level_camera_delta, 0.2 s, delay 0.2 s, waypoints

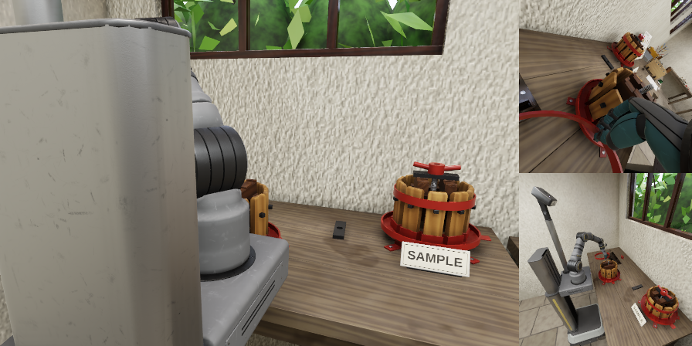R -222 283 924, -15 99 1, 98 15 -16, 0, tips 14 34 104, 19 43 104, 6 44 105. Base. Camera 444, 0 26 97, 100 0 0

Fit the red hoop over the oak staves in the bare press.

R541464485498505495501t508545463i495479488m496476482 B500500500
